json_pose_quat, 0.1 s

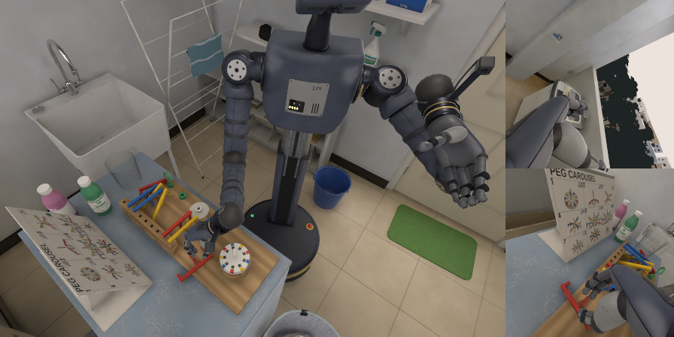R 545 -253 146, 24 2 -97, -11 -99 -5, 21, tips 15 29 124, 24 65 126, 7 65 126, -10 40 66, -22 39 59. L 515 247 657, 85 -52 4, -50 -80 34, 96, tips 15 12 123, 21 -106 124, 4 -106 125, -13 -107 122, -28 -104 102. Base. Camera 876 -25 1003, -64 -12 -76, -21 98 2
{"right": {"position": [0.545, -0.253, 0.146], "rotation": [0.018, -0.991, 0.059, -0.119], "gripper": 0.021, "thumb": [0.015, 0.029, 0.124], "index": [0.024, 0.065, 0.126], "middle": [0.007, 0.065, 0.126], "ring": [-0.010, 0.040, 0.066], "little": [-0.022, 0.039, 0.059]}, "left": {"position": [0.515, 0.247, 0.657], "rotation": [0.309, 0.691, -0.071, 0.650], "gripper": 0.096, "thumb": [0.015, 0.012, 0.123], "index": [0.021, -0.106, 0.124], "middle": [0.004, -0.106, 0.125], "ring": [-0.013, -0.107, 0.122], "little": [-0.028, -0.104, 0.102]}, "base": [0.000, 0.000, 0.000]}

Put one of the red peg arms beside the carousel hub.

{"right": {"position": [0.550, -0.265, 0.137], "rotation": [0.022, -0.985, 0.139, -0.103], "thumb": [0.015, 0.029, 0.125], "index": [0.024, 0.064, 0.125], "middle": [0.007, 0.065, 0.125]}, "left": {"position": [0.515, 0.247, 0.656]}}
